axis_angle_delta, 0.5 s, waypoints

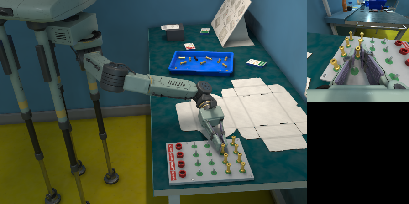R 899 -220 47, 55 -77 -34, -82 -58 0, 13. Base. Camera 1121 -1182 839, -38 76 -53, 91 41 -7

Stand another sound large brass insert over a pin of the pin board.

position: 0.0 0.0 -0.4; rotation: 0.81 -0.58 0.12 0.1; gripper: 2.8
base: 0.0 0.0 0.0
